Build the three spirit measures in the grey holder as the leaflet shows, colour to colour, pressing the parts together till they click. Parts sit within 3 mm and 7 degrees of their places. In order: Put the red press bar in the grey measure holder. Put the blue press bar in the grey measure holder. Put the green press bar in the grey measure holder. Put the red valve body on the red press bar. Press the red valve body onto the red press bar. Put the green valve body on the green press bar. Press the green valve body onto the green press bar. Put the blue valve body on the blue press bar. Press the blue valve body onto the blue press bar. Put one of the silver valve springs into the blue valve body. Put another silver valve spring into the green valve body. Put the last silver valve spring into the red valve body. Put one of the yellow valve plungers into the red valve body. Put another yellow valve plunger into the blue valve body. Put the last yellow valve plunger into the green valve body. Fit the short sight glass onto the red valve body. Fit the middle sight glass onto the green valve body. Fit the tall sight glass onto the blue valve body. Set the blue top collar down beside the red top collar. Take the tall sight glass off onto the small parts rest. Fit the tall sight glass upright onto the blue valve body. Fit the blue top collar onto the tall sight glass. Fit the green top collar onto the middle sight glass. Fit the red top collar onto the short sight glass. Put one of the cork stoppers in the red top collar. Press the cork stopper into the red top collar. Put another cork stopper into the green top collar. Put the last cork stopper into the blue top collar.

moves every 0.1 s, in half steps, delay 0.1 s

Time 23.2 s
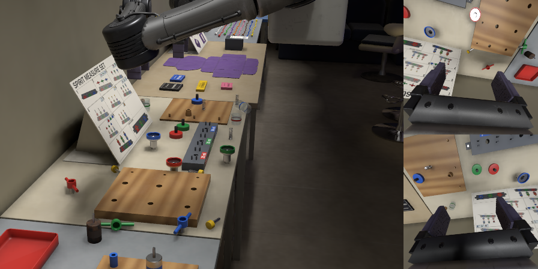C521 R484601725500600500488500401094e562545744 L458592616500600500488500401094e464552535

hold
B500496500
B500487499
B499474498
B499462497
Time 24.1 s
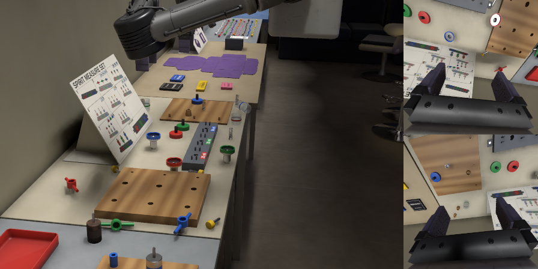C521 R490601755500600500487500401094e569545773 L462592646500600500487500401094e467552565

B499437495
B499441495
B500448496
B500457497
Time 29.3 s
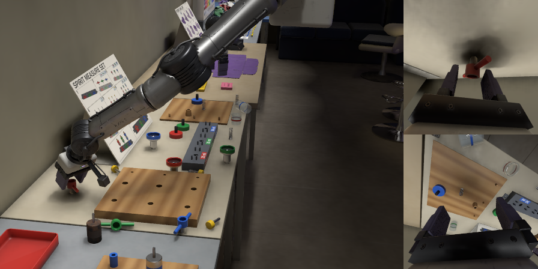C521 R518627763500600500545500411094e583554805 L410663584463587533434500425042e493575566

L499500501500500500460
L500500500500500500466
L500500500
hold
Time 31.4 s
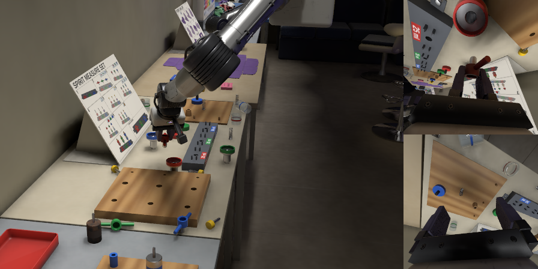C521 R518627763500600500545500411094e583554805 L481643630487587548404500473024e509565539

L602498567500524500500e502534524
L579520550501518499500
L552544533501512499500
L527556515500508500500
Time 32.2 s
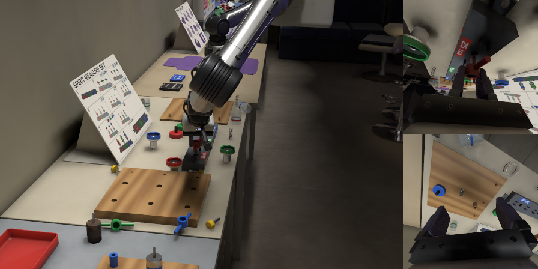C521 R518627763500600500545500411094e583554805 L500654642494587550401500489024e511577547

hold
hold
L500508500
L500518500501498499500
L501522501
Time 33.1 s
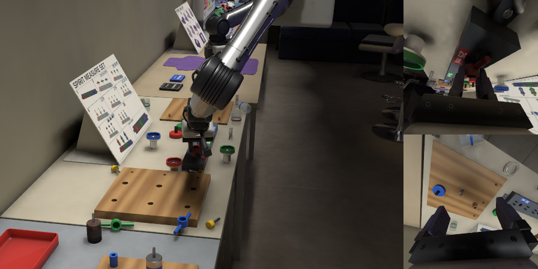C521 R518627763500600500545500411094e583554805 L499660642494586550401501488024e512580549

hold
hold
hold
L499500501500500500516
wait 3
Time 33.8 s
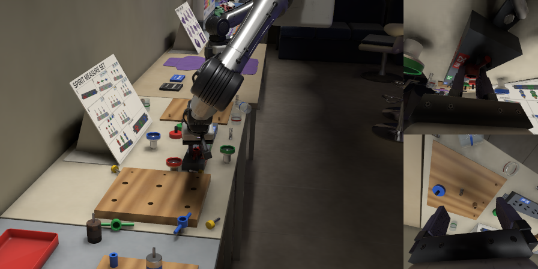C521 R518627763500600500545500411094e583554805 L499661642494587550401501488028e512580549

hold
hold
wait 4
L501500499
hold
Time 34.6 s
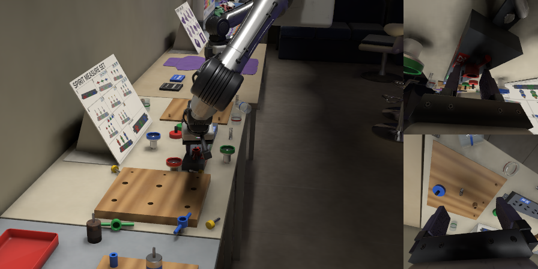C521 R518627763500600500545500411094e583554805 L500661642494586550401501488040e512580549

hold
L499500499
hold
L499496499500500500507
L498474496
L497452483499496501500
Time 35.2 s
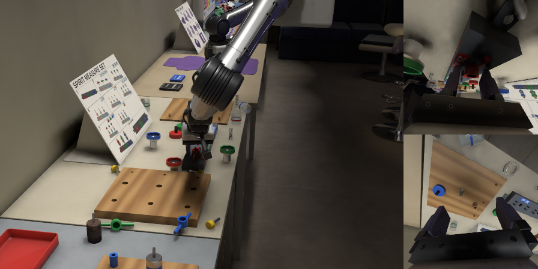C521 R518627763500600500545500411094e583554805 L499660642494586550401501488040e512579548

L492446448494488500500
L486456413490478496500
L484476389489472495500
R500500500 L481496380487470493500
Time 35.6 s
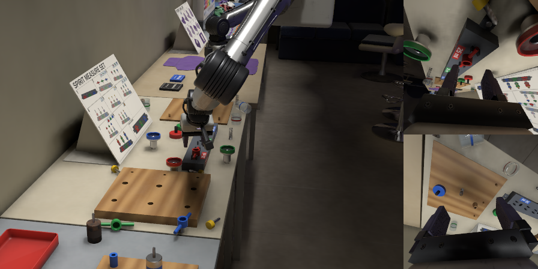C521 R518627763500600500545500411094e583554805 L497650628490589544403501476047e517569535

L481506377487470493500e527442446
L481506377487470493500
L481506377487470493500
L481508377488470492500
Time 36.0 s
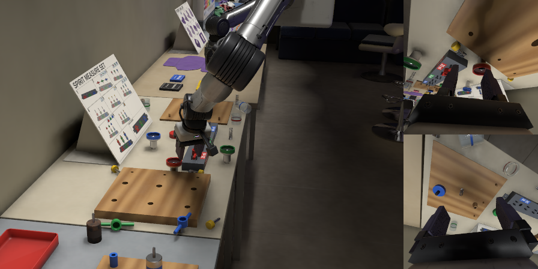C521 R518627763500600500545500411094e583554805 L493651601486593533411502455047e523556524

L481506377488470492500
L482504376488472492500
L484506377488472489500
L483506379490470488500
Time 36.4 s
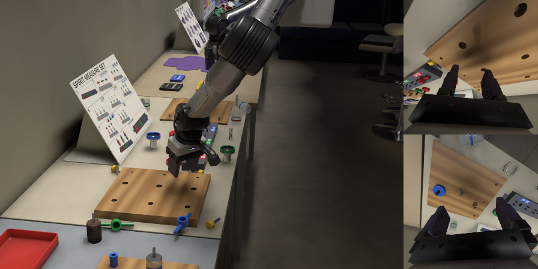C521 R518627763500600500545500411094e583554805 L490652574486597521423503436047e528546518

L483506379491470489500
L483504379491470489500
L483504379491470489500
L483506379491470489500
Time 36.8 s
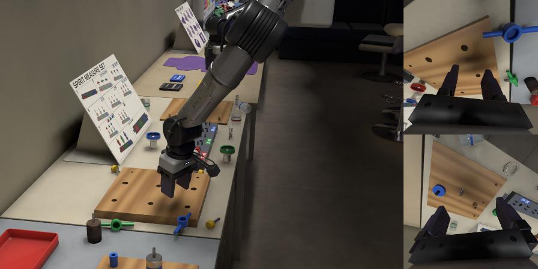C521 R518627763500600500545500411094e583554805 L486653548491599512440504420047e530541516

L485508382493472487500
L486508390495474487500
L488514417497480492500
L493520446497486494500
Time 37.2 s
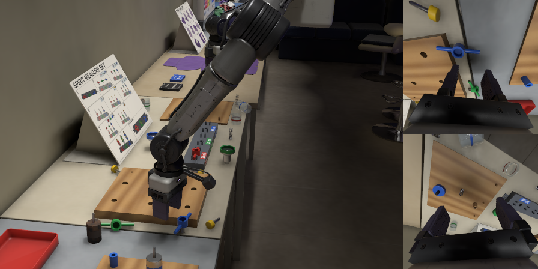C521 R518627763500600500545500411094e583554805 L483655523498600507458505409047e530542516

L498516476e487510507
L500506492499498499500
L499500499
hold
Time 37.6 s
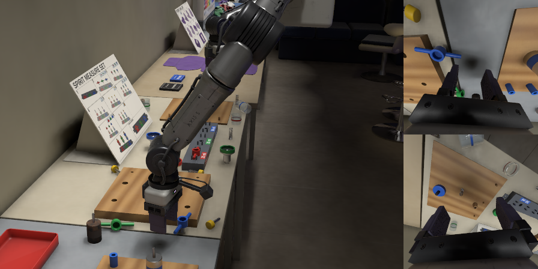C521 R518627763500600500545500411094e583554805 L482657518499600506463505407047e528543517

hold
hold
L504476504500510500500
L507454510499524501500
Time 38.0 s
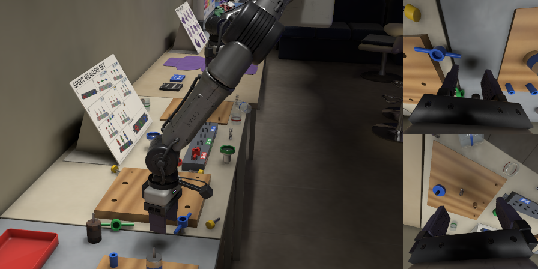C521 R518627764500600500545500411094e583554805 L482657518500600506462505408047e529542516

L513460515499546501500
L518482525500564503500
L521496531502570504500
L521500531500572503500
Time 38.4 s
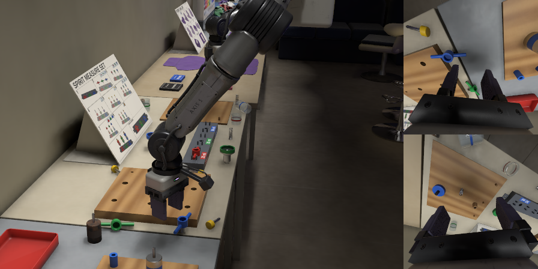C521 R518627764500600500545500411094e583554805 L485650522500600505430504429047e532536514

L521500528500572503500
L522502529502572504500
L522504529503572503500
L519506529501568501500
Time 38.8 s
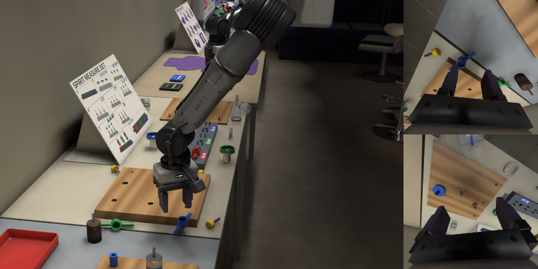C521 R518627763500600500545500411094e583554805 L490650529500600506403501476047e533536514

L515512522501554501500
L512518517501538501500
L506514508501520501500
hold
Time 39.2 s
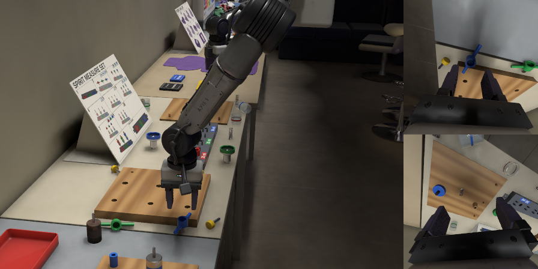C521 R518627764500600500545500411094e583554805 L493653533501600507401501512047e533538514

hold
hold
L500528500
L500556500
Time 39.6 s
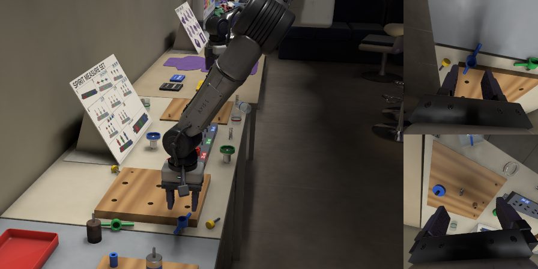C521 R518627763500600500545500411094e583554805 L493654533501600507401500513047e532539515

L501556501499500499500
L500540500e481528515
L500520497
hold
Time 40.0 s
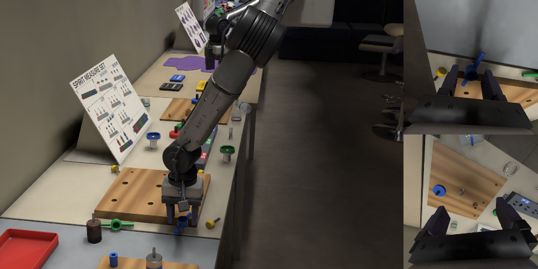C521 R518627763500600500545500411094e583554805 L493664533502600506401501513047e528546518

hold
L500500500500500500460
L500500500500500500460
L500500500500500500460
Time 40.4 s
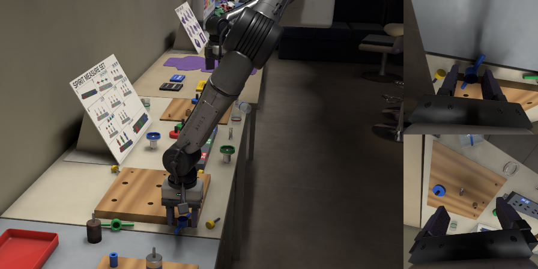C521 R518627764500600500545500411094e583554805 L493664533502600506401501513047e528546518

L500500500500500500460
L500500500500500500463
hold
hold
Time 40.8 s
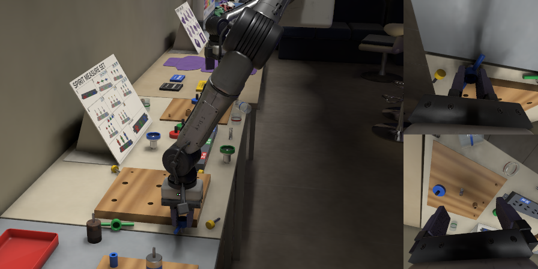C521 R518627764500600500545500411094e583554805 L493665533502600506401501513025e528546518

hold
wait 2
L500472500
L500442506
L502420527
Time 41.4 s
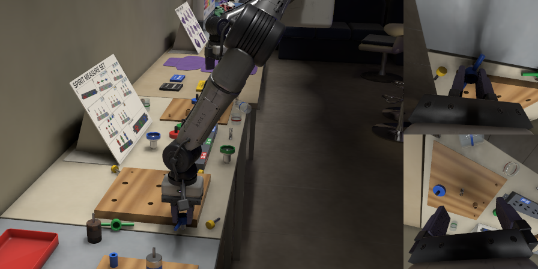C521 R518627764500600500545500411094e583554805 L493658533502600506401501513024e530541516

L504416556500498500500
L509444589500496500500
L512476613500494500500
L512494627500494500500
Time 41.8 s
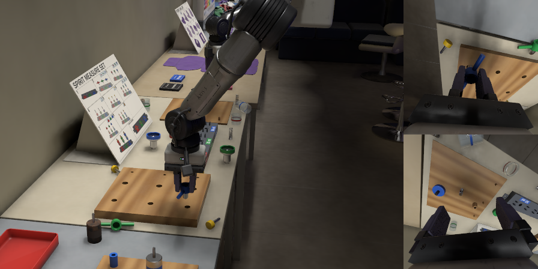C521 R518627763500600500545500411094e583554805 L495646551501600506401501510024e532536514

L512500627500494500500
L512502624
L512500624499496499500
L512500624499494499500e454562542
